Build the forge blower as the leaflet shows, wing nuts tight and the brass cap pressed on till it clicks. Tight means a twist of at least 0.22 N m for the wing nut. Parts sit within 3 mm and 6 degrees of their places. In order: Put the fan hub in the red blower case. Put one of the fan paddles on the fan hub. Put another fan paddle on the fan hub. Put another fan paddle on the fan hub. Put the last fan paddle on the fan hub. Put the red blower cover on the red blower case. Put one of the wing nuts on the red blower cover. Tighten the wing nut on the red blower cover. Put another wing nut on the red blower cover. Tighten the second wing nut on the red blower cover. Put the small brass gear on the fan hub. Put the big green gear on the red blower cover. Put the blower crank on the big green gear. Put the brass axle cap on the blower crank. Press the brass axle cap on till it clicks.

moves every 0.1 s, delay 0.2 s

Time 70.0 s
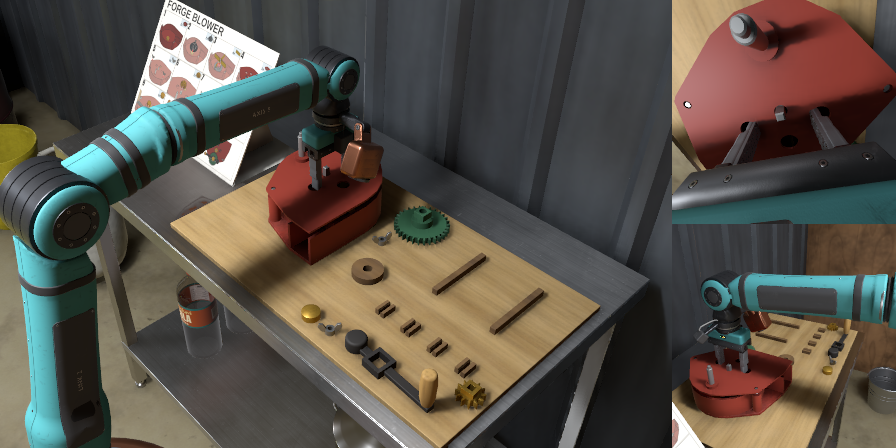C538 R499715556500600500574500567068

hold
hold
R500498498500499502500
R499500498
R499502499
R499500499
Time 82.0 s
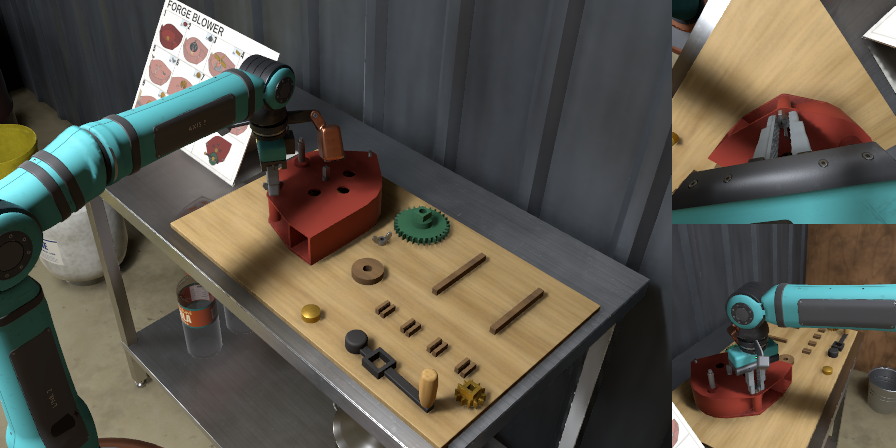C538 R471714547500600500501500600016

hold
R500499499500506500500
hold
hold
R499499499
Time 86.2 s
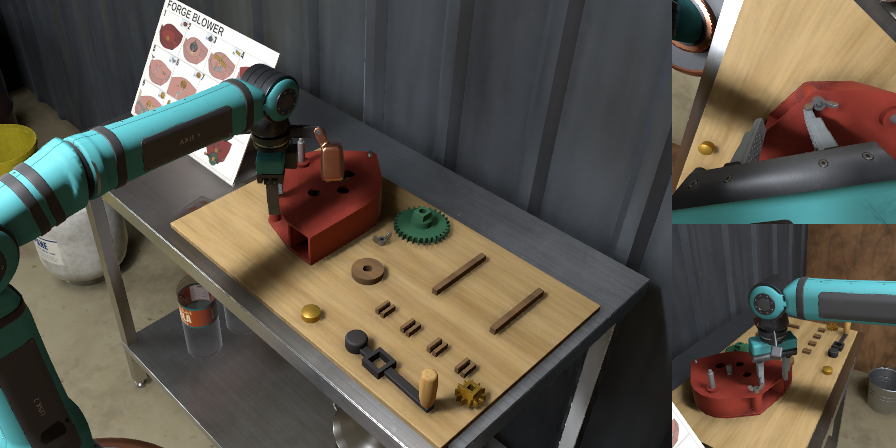C538 R470713534500600500502500600054

R506500528500495500500
R523500521500495501500
R533500510500495501500
R533499494500495500500
R527499481500496500500
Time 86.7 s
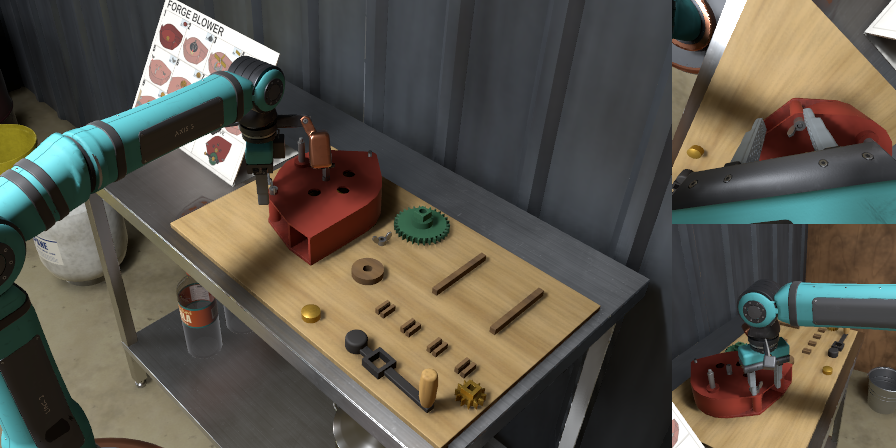C538 R469713543500600500495500600054

R508498472501496499500
R492498471501496499500
R476499479500495499500
R468499490500495500500
R469500507499495500500
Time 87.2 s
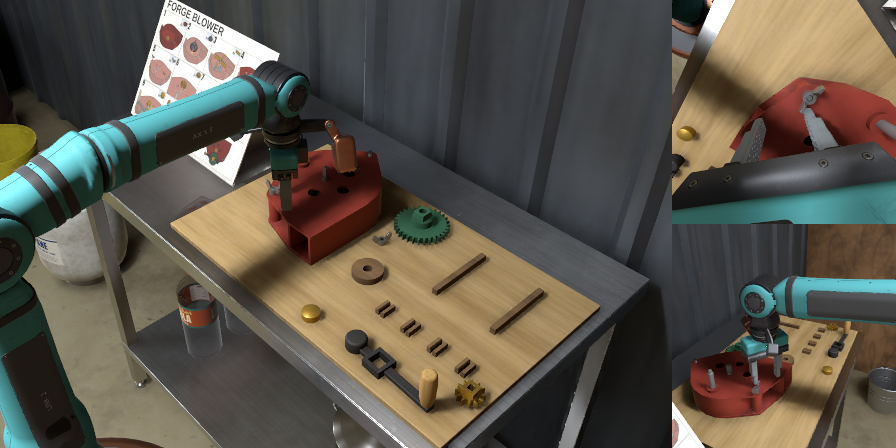C538 R475713535500600501488500599054

R478499519500495500500
R496499527500495500500
R513500527500495501500
R528499518500495501500
R533500509500496500500
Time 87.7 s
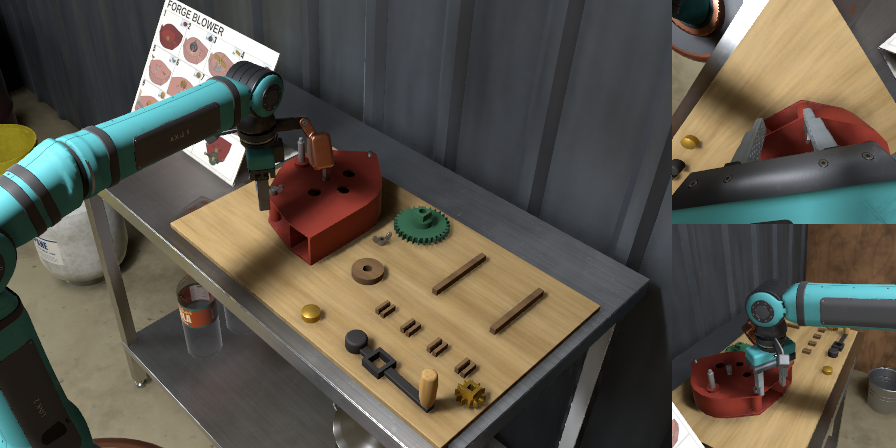C538 R467713540501600500481500598054

R521499505501497500500
R502499506
R485502507
R481506506
R486508503
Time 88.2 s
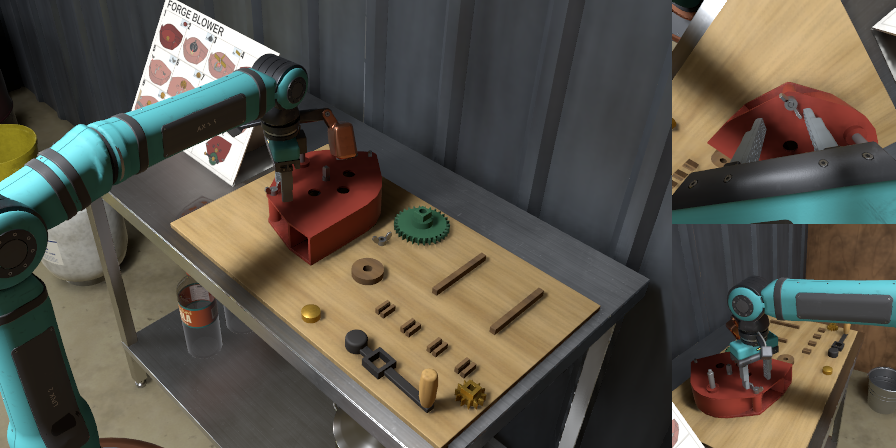C538 R475713545500600500475500597054

R493505501
R498502499
R499500499
R500499499500500500460
R500499499500500500460
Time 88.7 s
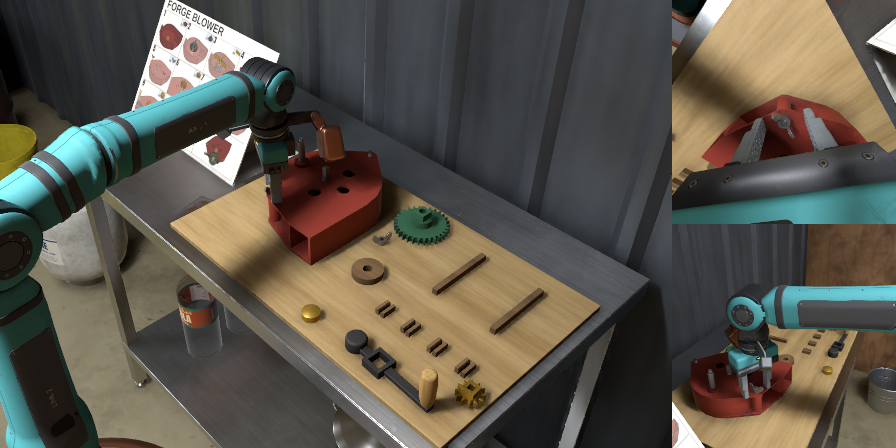C538 R471716547500600500476500597054

R500499499500500500460
R499499499500500500478
hold
hold
hold
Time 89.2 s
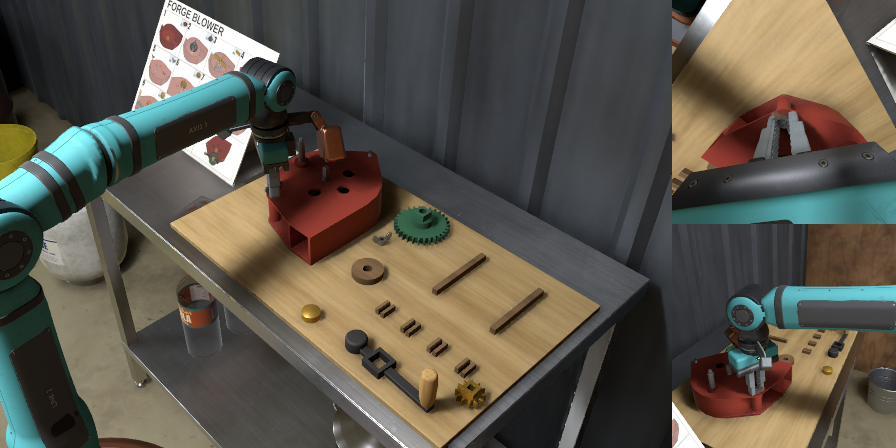C538 R471716547500600500475500597015

hold
R499499499500522500500
R499499499500543500500
R499499499500560500500
R499499499500559500500
R499499499500545500500
R499499499500527500500
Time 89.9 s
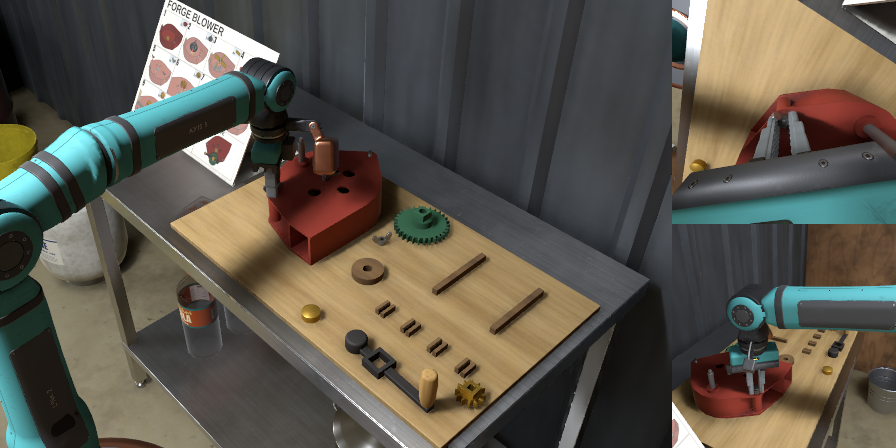C538 R471716547500600500533500594015

hold
hold
hold
R499499499500521500500
R499499499500538500500
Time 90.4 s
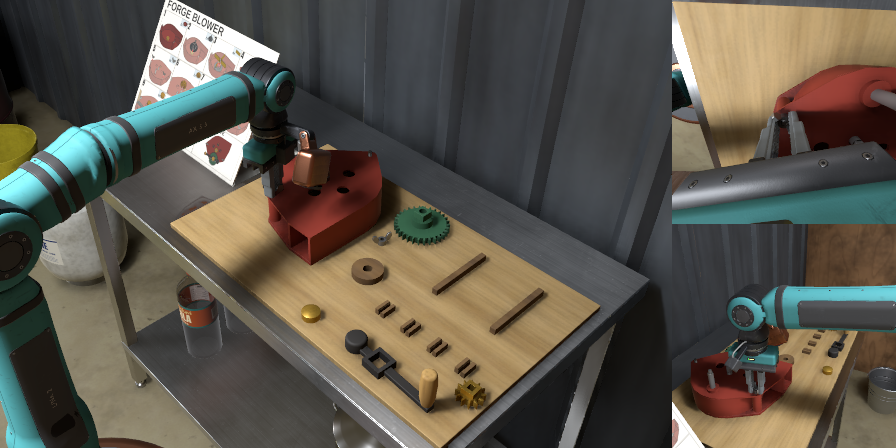C538 R471716547500600500554500584015

R499499499500540500500
R499499499500525500500
R499499499500511500500
R499499499500505500500
hold
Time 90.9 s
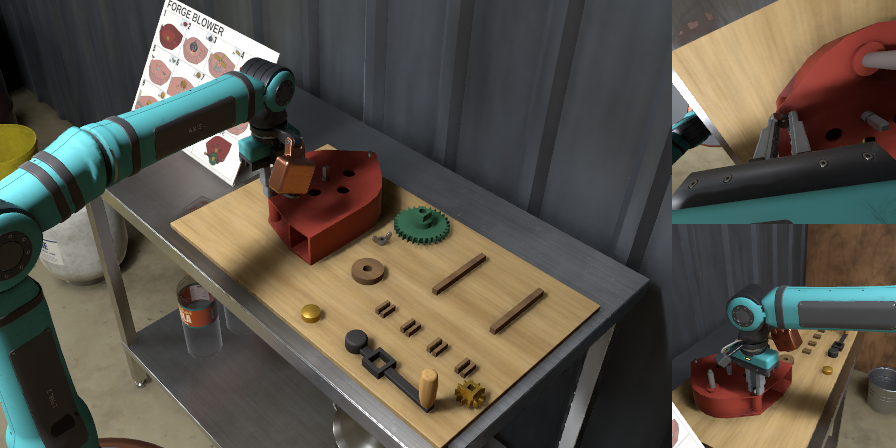C538 R471716547500600500582500557016

hold
R499499499500502500516
hold
hold
hold
hold
